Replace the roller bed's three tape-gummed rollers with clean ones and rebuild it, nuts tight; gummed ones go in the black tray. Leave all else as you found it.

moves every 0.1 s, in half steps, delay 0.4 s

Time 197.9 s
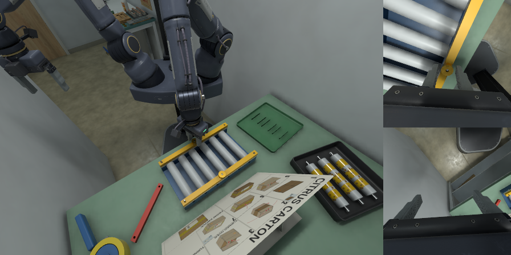C551 R370585370500600500600500498110e392506443 L490648350500600500424500565036e486523392

hold
hold
hold
L502500502500502500500
L502500502500534500500
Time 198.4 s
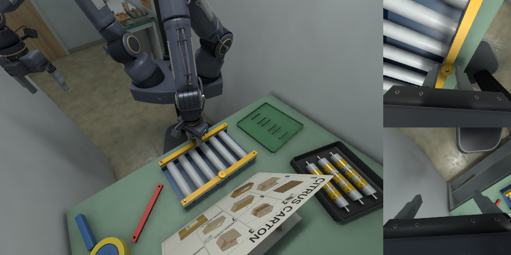C551 R370585370500600500600500498110e392506443 L490647350500600500425500566036e486523392

L502500502500576500500
L502500502500598500500
L502500502500602500500
L502500502500604500500
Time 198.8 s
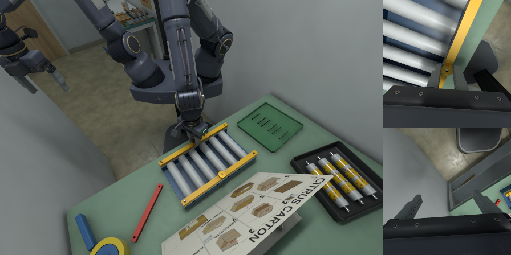C551 R370585370500600500600500498110e392506443 L490647350500600500425500567025e486523392

L502500502500604500500
L502500502500602502500
L502500502500602502500
L502500502500602500500
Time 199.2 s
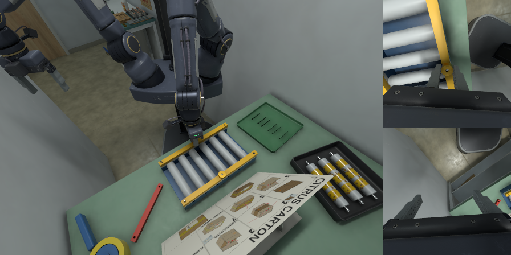C551 R370585370500600500600500498110e391506443 L490648350500600500482500598025e494521390

L502500502500602500500
L502500504500602500500
L502500504500602500500
L502500504502600500500
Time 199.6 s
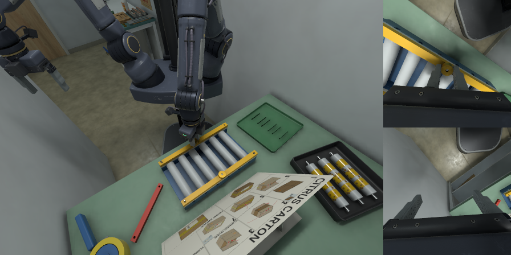C551 R370585370500600500600500498110e391506443 L490648350500600500558500581025e503521386

L504500504502602500500e545510481
L504500504500604500500
L504500504500602500500
L504500504500604500500
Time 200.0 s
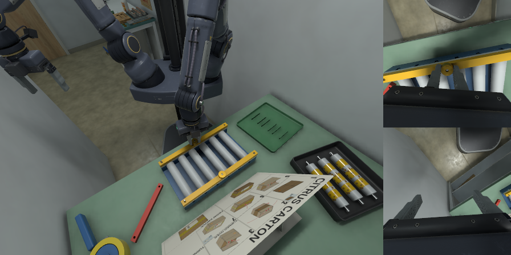C551 R370585370500600500600500498110e392506443 L490648350500600500599500517025e511521384

L504500504500602500500
L504500504500600498500
L504500502500604498500
L504500502500602500500
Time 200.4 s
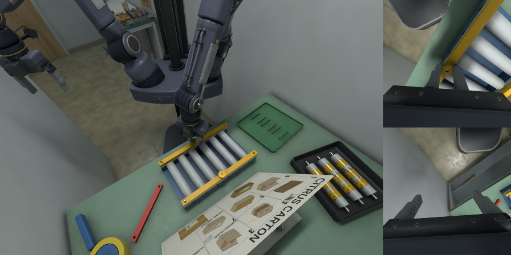C551 R370585370500600500600500498110e392506443 L490648350500600500587500451025e520523380

L504500502500602500500
L504500502500602500500
L504500502500600500500
L504500502500600500500
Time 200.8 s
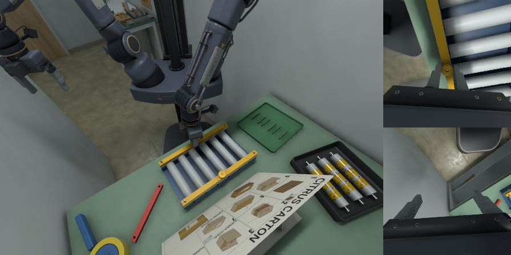C551 R370585370500600500600500498110e392506443 L490648350500600500517500401025e528526378

L504500502500604500500
L504500502500602500500
L504500502500598500500
L504500502500566500500
